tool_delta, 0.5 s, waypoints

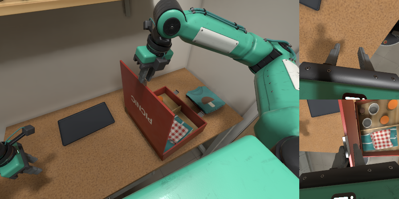R -16 321 388, -30 95 6, 80 22 56, 20. L -422 547 161, 9 99 8, 70 -1 -72, 44. Base. Head -24 48. Camera 737, 0 75 67, 100 0 0

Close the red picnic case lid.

R500615500516503504499 L500500500500500500500 B500500500 E500501
